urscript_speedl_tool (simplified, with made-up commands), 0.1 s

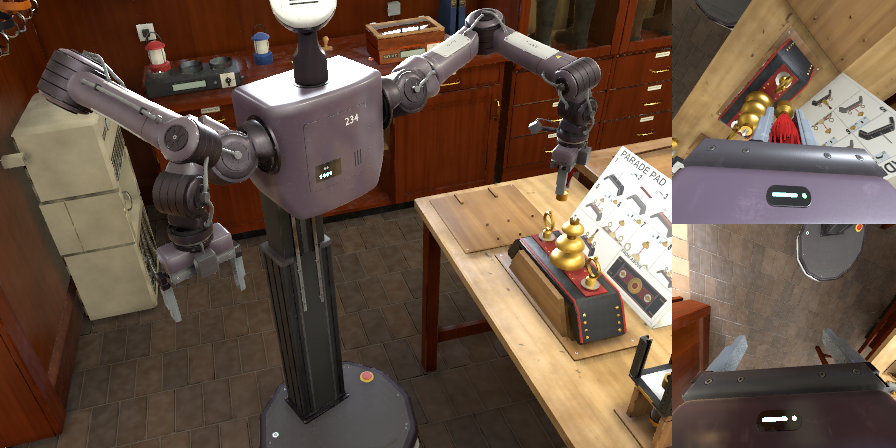R -265 653 752, 0 100 0, 81 0 59, 110. L 504 785 1245, 0 100 1, 60 0 80, 28. Base. Camera 1061, -4 57 82, 100 7 0

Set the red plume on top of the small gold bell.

right: speedl(in_tool([0.000, 0.000, 0.000, 0.00, 0.00, 0.00]), a=5)
right: rq_move(0)
left: speedl(in_tool([-0.069, -0.071, -0.069, 0.00, -0.01, -0.40]), a=5)
left: rq_move(254)
set_base([0.000, 0.000, 0.00])
